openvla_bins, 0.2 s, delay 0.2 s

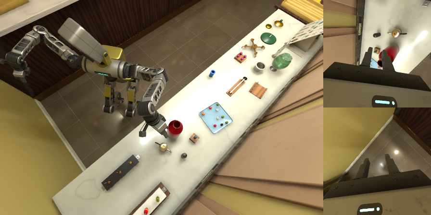R -958 -210 1059, -44 39 81, -13 -92 37, 45. L 12 135 773, 38 62 69, -61 -39 69, 27. Base. Camera 1905, 4 -38 -92

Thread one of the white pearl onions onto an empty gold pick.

128 128 128 128 128 128 105 128 128 128 128 128 128 63 162 130 153
